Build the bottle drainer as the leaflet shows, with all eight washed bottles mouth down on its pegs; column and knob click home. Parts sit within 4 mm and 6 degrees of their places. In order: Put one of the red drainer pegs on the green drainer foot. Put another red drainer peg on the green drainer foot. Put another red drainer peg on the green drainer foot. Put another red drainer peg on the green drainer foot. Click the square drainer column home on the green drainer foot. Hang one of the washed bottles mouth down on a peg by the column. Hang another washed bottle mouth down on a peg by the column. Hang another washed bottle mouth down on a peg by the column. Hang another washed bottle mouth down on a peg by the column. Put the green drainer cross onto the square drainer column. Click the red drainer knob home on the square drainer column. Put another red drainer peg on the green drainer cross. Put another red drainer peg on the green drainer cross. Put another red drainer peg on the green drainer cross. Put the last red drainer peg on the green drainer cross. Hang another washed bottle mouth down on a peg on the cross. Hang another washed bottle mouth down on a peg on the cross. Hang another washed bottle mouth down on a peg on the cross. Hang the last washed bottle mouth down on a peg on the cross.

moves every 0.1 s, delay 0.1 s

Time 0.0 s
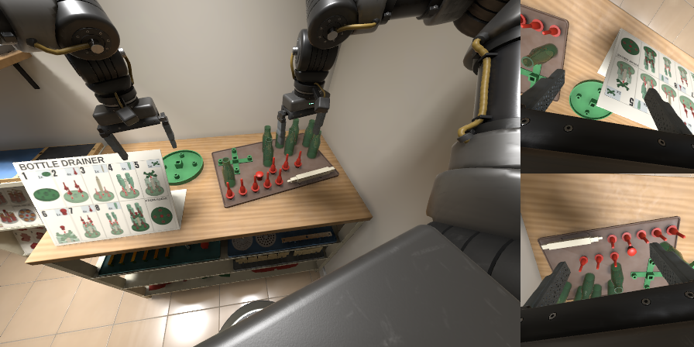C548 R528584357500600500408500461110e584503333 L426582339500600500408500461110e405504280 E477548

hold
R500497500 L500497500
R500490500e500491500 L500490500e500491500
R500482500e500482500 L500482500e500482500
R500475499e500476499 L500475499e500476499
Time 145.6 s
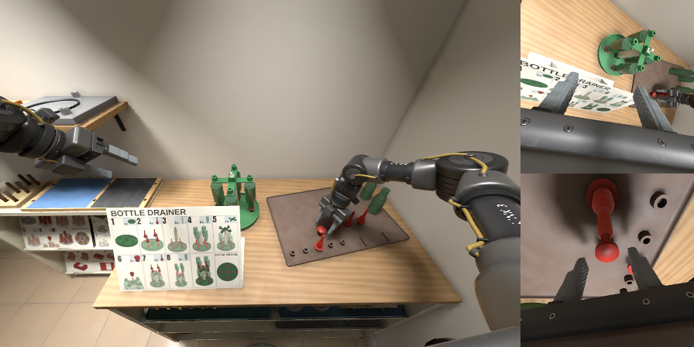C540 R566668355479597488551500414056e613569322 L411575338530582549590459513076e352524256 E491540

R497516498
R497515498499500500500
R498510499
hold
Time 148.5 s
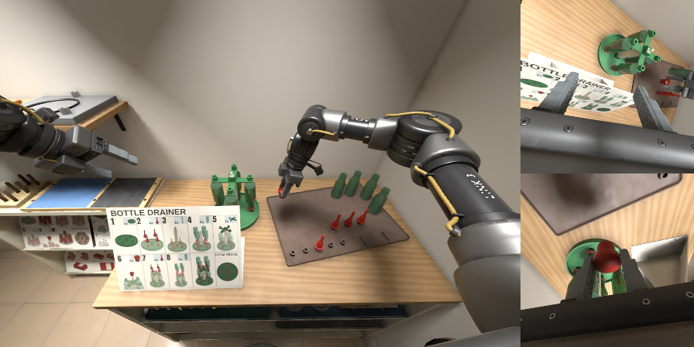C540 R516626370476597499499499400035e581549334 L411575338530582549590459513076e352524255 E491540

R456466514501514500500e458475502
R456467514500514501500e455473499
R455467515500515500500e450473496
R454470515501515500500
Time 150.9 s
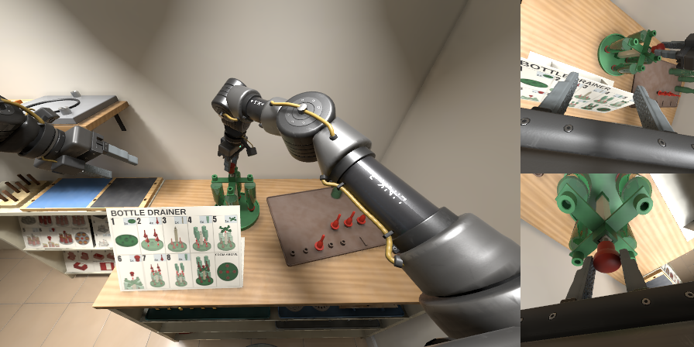C540 R470612385479597512451500413035e522542326 L411575338530582549590459513076e353524255 E491540

R500506499
R501506500
R500505500
R500505500
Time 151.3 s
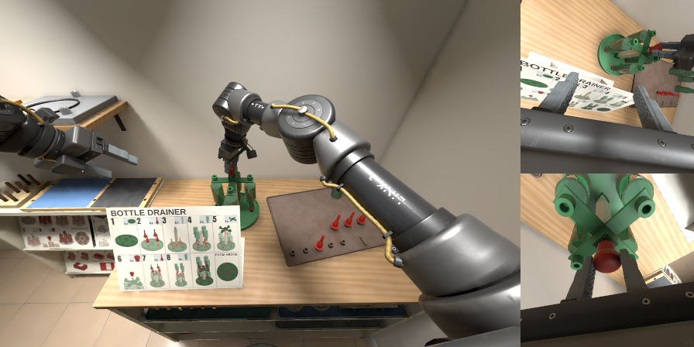C540 R470614385479597512451500413035e522543326 L411575338530582549590459513076e352524255 E491540

R500505499
R500506500
R500506500
R500508500
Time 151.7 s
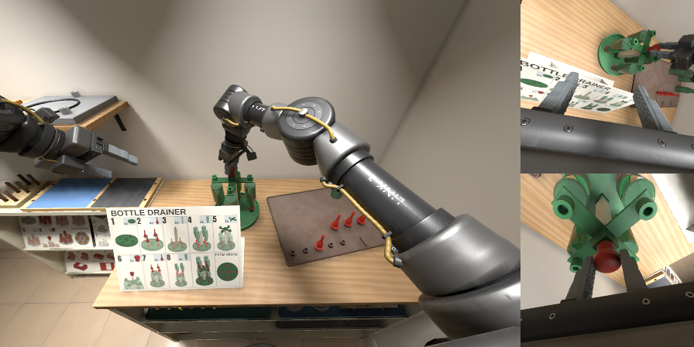C540 R470616385478597512451500413035e522544327 L411575338530582549590459513076e352524256 E491540

R500510500
R500512500
R500514500
R500516500
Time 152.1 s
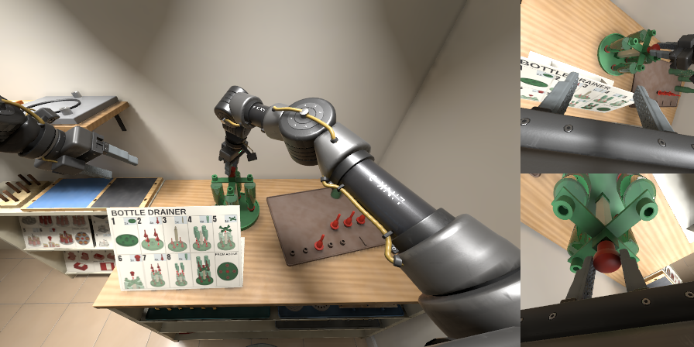C540 R470616386478597513451500413035e523545328 L411575338530582549590459513076e352524256 E491540

R500501501
hold
hold
hold
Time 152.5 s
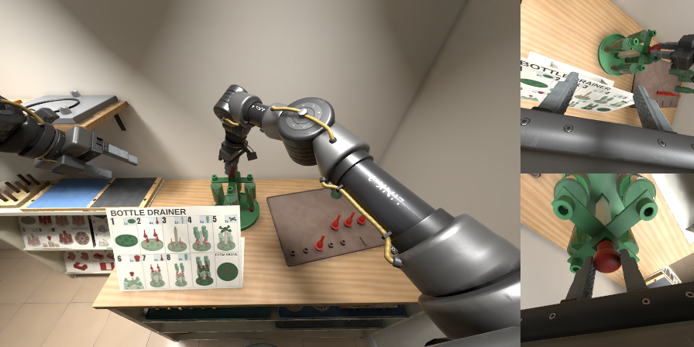C540 R470616385479597512451500413035e523544326 L411575338530582549590459513076e353524255 E491540

hold
hold
R499500500
R499499500
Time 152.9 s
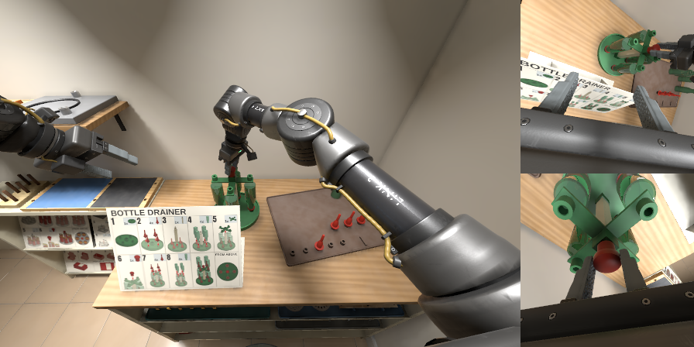C540 R470616385479597512451500413035e522544327 L411575338530582549590459513076e352524256 E491540

hold
R500498500
hold
hold
hold
R500500500
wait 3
R500500500500500500522
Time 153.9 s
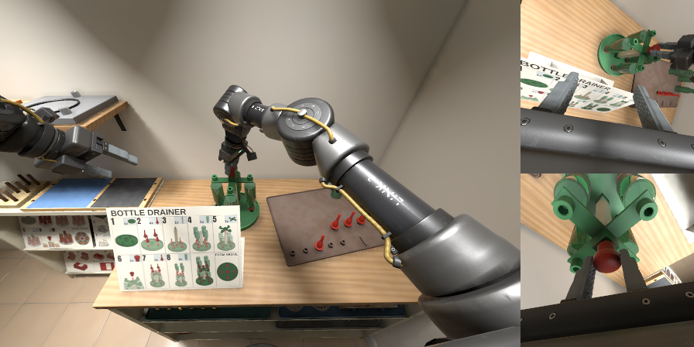C540 R470616385479597512451500413035e522544327 L411575338530582549590459513076e352524256 E491540

hold
hold
hold
hold
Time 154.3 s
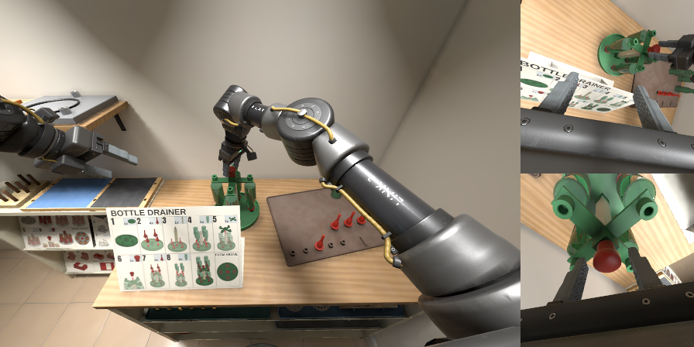C540 R470616385479597512451500413057e522544327 L411575338530582549590459513076e353524256 E491540

hold
R501498499
R501493499
R503486498
R506478496
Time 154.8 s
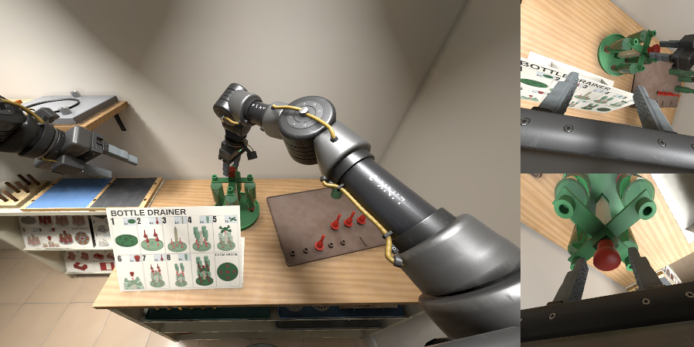C540 R471613385479597512451500413057e523542327 L411575338530582549590459513076e353524255 E491540

R513473493500500501478
R522472488500501501500
R531477484501502502500e561477513
R539488480502503503500e572483512
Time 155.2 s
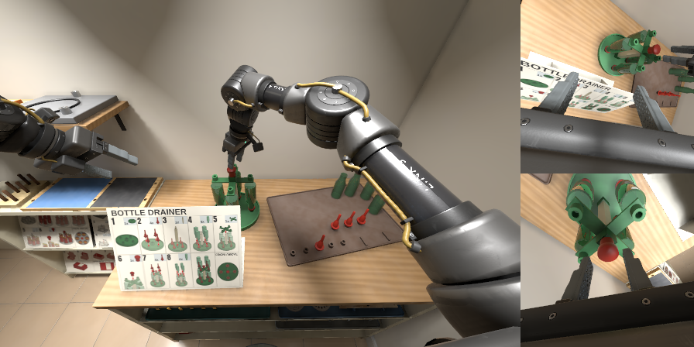C540 R479603381478597513450500414035e540533331 L411575338530582549590459513076e353524255 E491540

R544501476502503503500e576495510
R546511474502503503500e572506507
R545519474501503503500e566513503
R545524475501503503500e562517499
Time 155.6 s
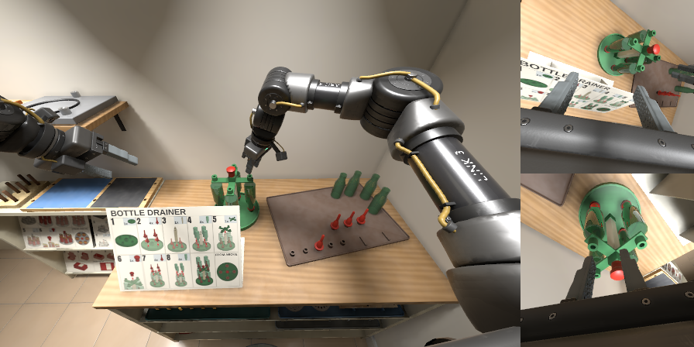C540 R496606371474595518446501416035e570534334 L411575338530582549590459513076e352524256 E491540

R544527475501504503500
R544528475502504503500
R543528475502503503500
R543528475502503503500
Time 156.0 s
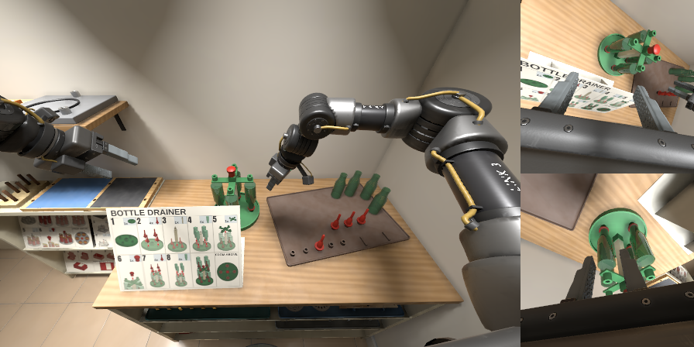C540 R515617360471593523441501419035e593543331 L411575338530582549590459513076e352524255 E491540

R543528476501503503500
R543529476501504503500
R542529477502504503500
R542529477502503503500
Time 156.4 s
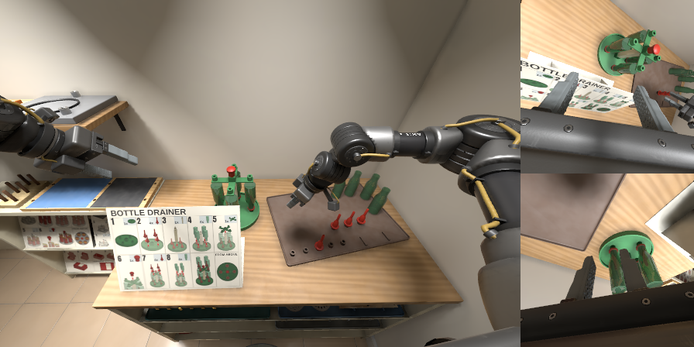C540 R534630350468591527436501423035e613553322 L411575338530582549590459513076e352524255 E491540

R543529476502503503500
R542527476502503504500
R542527476502503503500
R540527478502503503500
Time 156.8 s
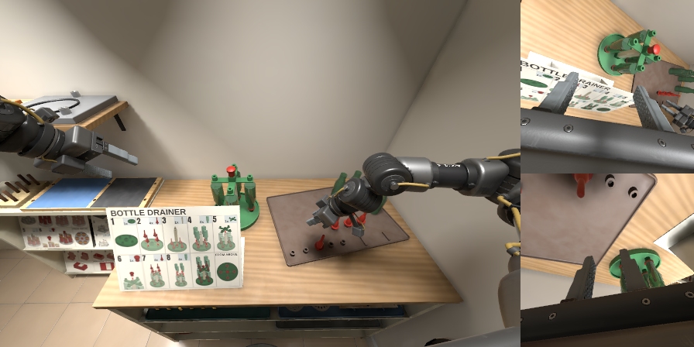C540 R550640341465589531434500425035e632563307 L411575338530582549590459513076e352524255 E491540

R534525482502503503500
R525523487502503502500
R516519493
R506514498
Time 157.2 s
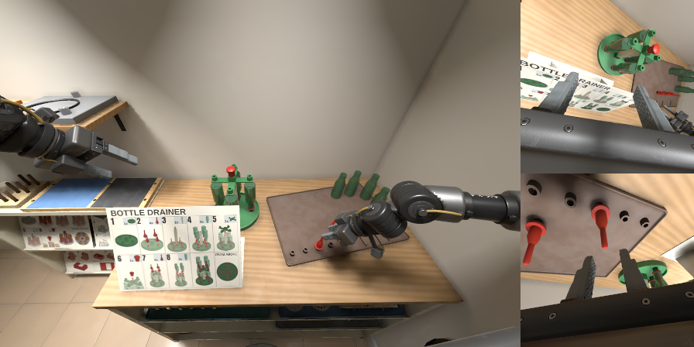C540 R560650335464587534431500428035e642569294 L411575338530582549590459513076e352524256 E491540

R501508501500500501500
hold
R500501500
hold
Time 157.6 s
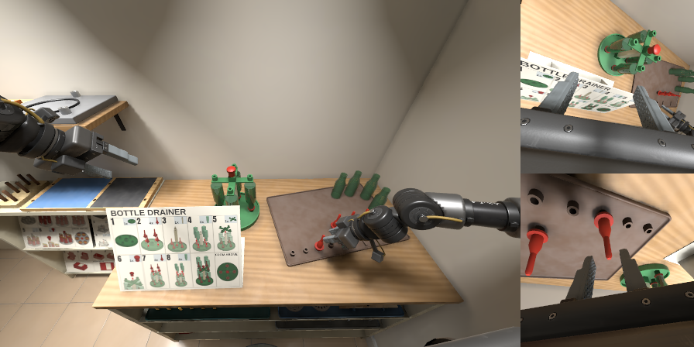C540 R561652335464587534431500428035e642570292 L411575338530582549590459513076e352524255 E491540

hold
R498504502
R495509504
R493516506
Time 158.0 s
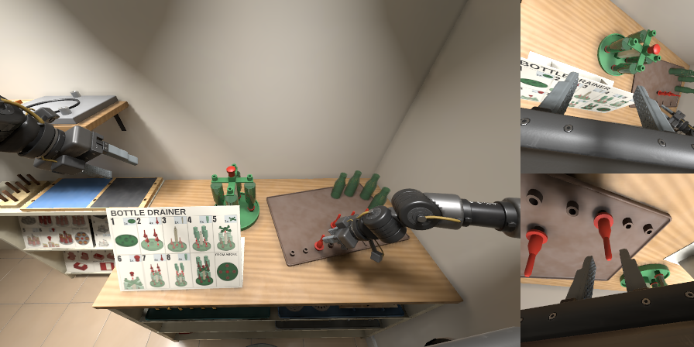C540 R560654336464587534431500428035e641571294 L411575338530582549590459513076e352524256 E491540

R491520507
R492519506500500499500
R495513504e493505509
R498506502
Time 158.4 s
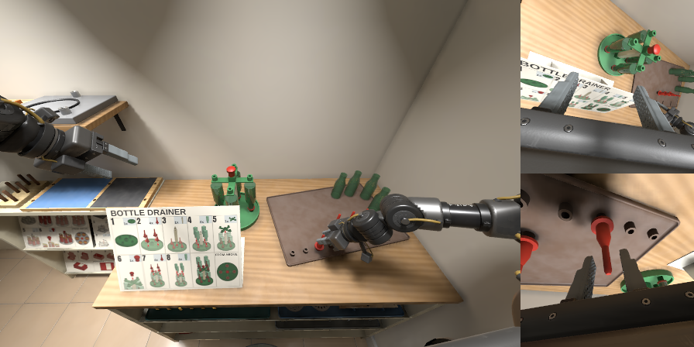C540 R557661338464587534431500428035e638575298 L411575338530582549590459513076e352524255 E491540

hold
hold
R500500499500500500466
R500500500
hold
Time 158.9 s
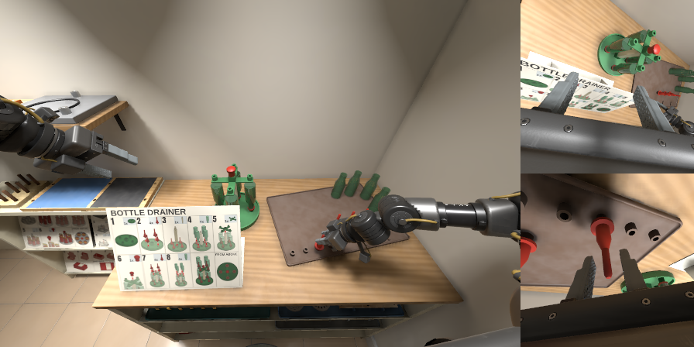C540 R557661339464587535431500428035e637575298 L411575338530582549590459513076e352524256 E491540

hold
hold
hold
R500499500
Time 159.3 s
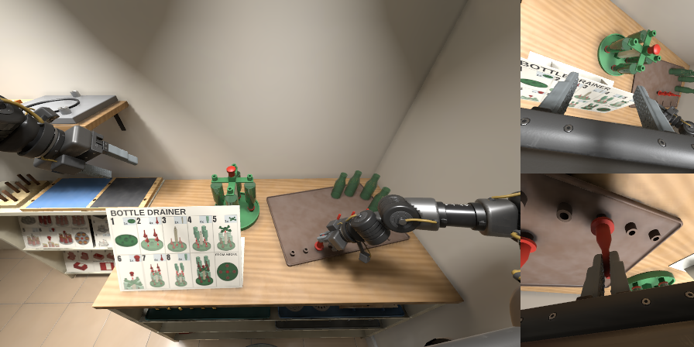C540 R557661339464587534431500428009e637575298 L411575338530582549590459513076e352524256 E491540

R500495500
R500489500
R500479500
R499469501
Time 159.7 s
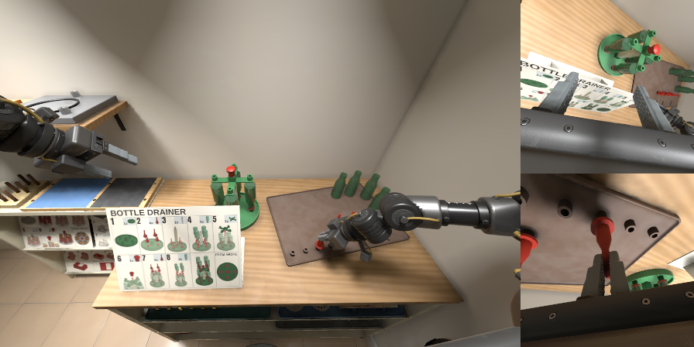C540 R557657339464587535431500428009e638573298 L411575338530582549590459513076e352524255 E491540

R496459502
R493453504
R487450510e491470516
R481450514
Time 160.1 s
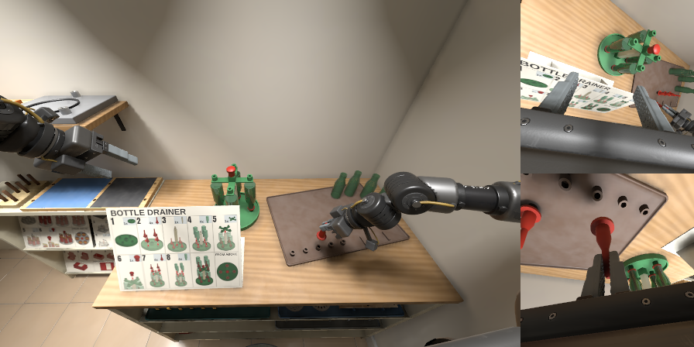C540 R554639341464587535431500428009e637563301 L411575338530582549590459513076e352524256 E491540

R475451519
R471455521
R467459524
R464463527500501500500
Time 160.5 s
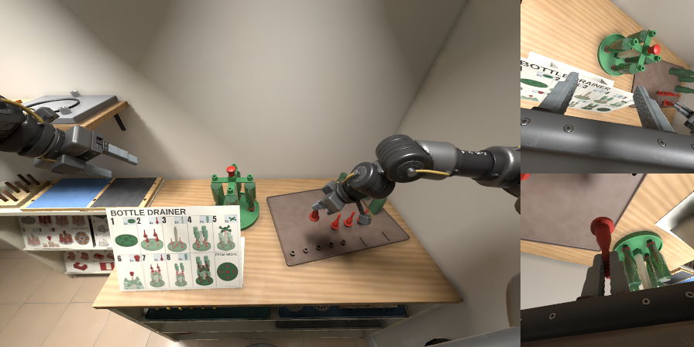C540 R543620349464587534431500428009e627552312 L411575338530582549590459513076e353524256 E491540

R461467529
R459470530
R457474531e457479524
R456476532e455481522
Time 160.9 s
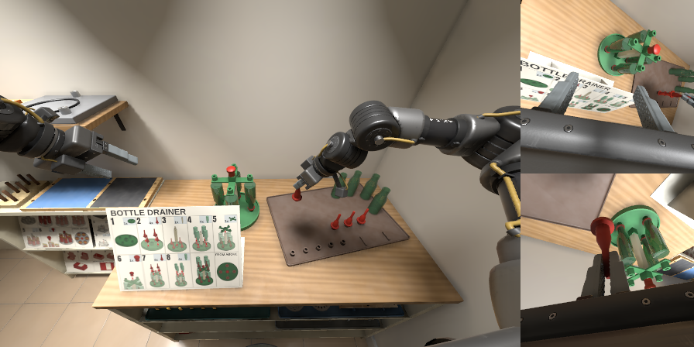C540 R526607361465587534430500428009e610543323 L411575338530582549590459513076e352524255 E491540

R456480533e455484519
R456482533
R455484534
R454486534
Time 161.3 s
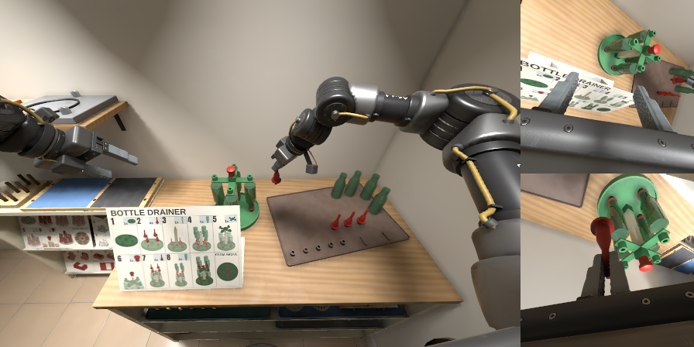C540 R508600375465587534430500428009e589537331 L411575338530582549590459513076e352524256 E491540

R454489534
R454491535
R454494535
R454497535
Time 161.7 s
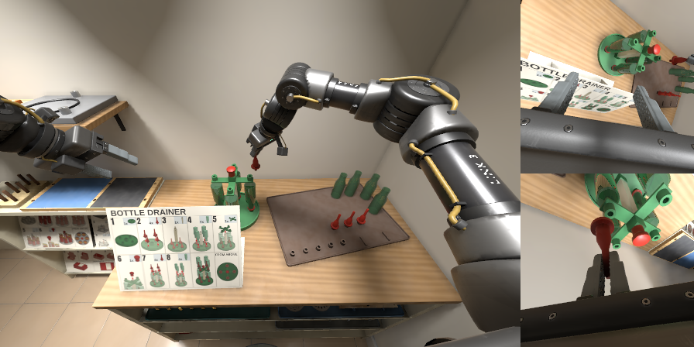C540 R489596389465587534430500428009e565535334 L411575338530582549590459513076e353524255 E491540

R456501533
R459506531501501500500
R469512525
R478515518
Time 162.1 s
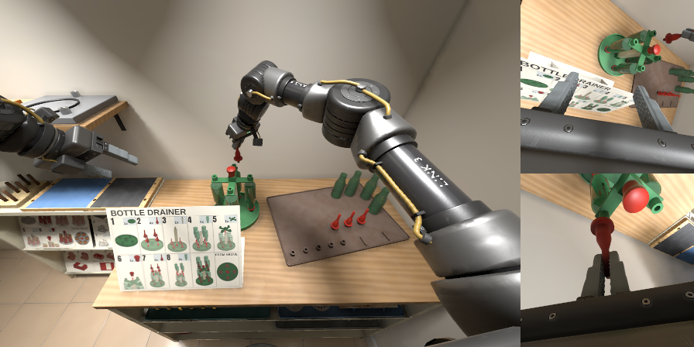C540 R472598402465587534430500428009e537538331 L411575338530582549590459513076e353524255 E491540

R489514510
R497511505
R502506502
hold
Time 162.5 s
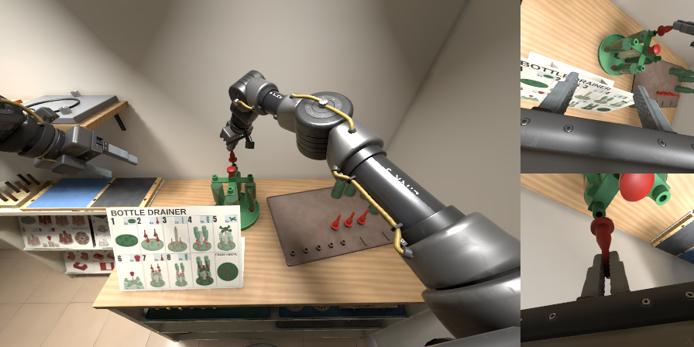C540 R469602404465587535430500429009e529542329 L411575338530582549590459513076e353524255 E491540

hold
hold
hold
hold
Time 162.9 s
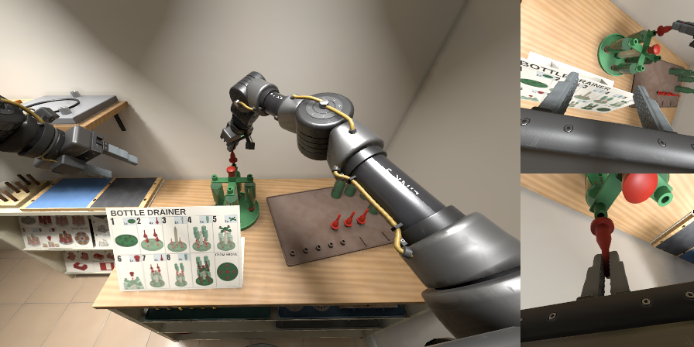C540 R469603404465587535430500429009e530543329 L411575338530582549590459513076e353524255 E491540

R500501499500500501500
R500503499
R501505500
R501506500
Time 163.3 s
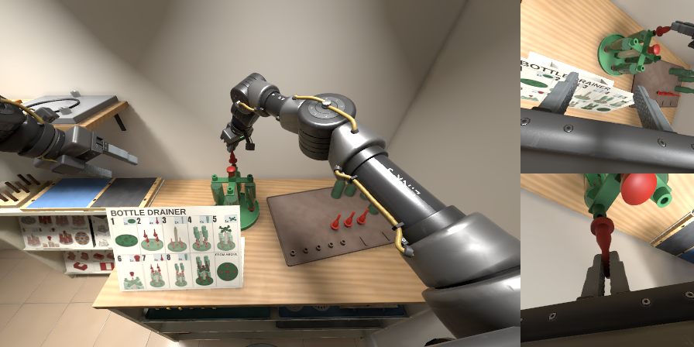C540 R469604404464587535430500429009e531543330 L411575338530582549590459513076e352524255 E491540

R500506500
R500506500
R500506500
R500505500
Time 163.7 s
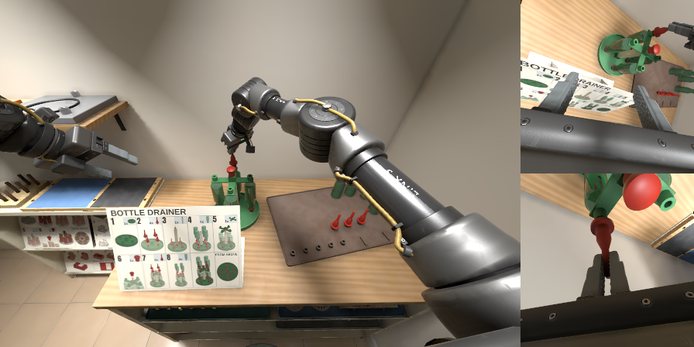C540 R469606404464587535430500429009e532545331 L411575338530582549590459513076e353524255 E491540

R500505499
R501505499
R501504500
hold
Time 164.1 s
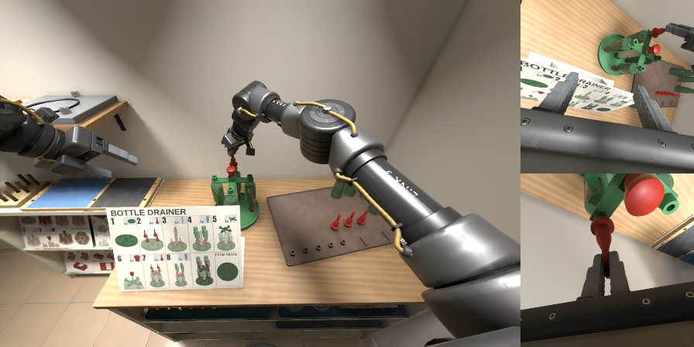C540 R469608404464587535430500429009e532546331 L411575338530582549590459513076e353524255 E491540

hold
R500500500
hold
R500500499501500500525
hold
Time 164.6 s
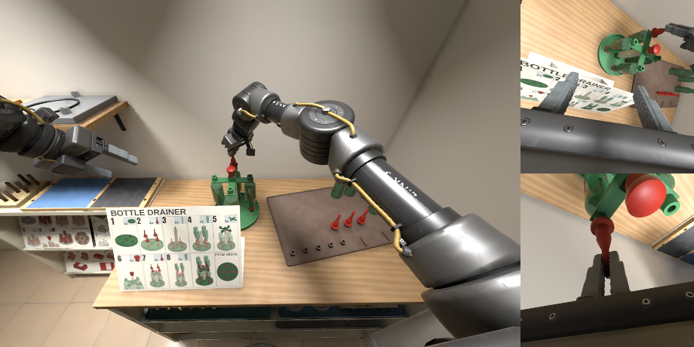C540 R469609404464587535430500429009e532546331 L411575338530582549590459513076e353524256 E491540

R501500500500500500500
hold
hold
hold
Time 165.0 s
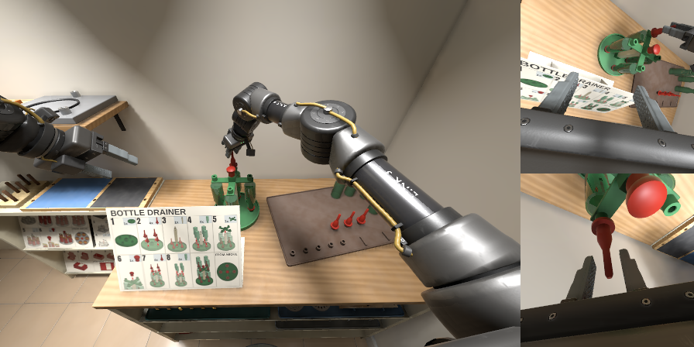C540 R469609404464586535430500429034e532546331 L411575338530582549590459513076e352524255 E491540

R500498499
R502494497
R506487495e516488503
R513477491e527479504
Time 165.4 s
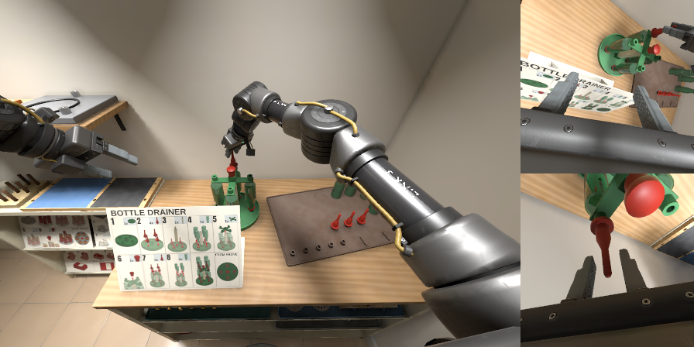C540 R470607403464586535430500429034e535544332 L411575338530582549590459513076e353524255 E491540

R522472487
R532474483498500499500
R541482481498500498500
R549495480497500498500
